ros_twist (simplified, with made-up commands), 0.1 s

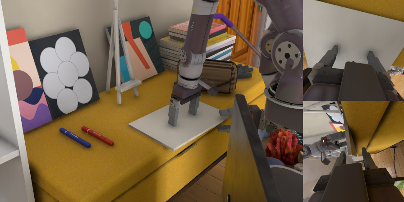R 323 17 2, 68 73 0, 0 0 -100, 51. L 421 109 21, 10 -1 -99, -6 -100 0, 94. Camera -179 974 612, 58 -68 -46, -75 -66 2

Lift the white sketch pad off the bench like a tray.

right_twist: {linear: {x: 0.000, y: 0.000, z: 0.000}, angular: {x: 0.00, y: 0.00, z: 0.00}}
right_gripper: {position: 0.051}
left_twist: {linear: {x: -0.003, y: -0.003, z: -0.005}, angular: {x: 0.00, y: 0.00, z: 0.00}}
left_gripper: {position: 0.094}
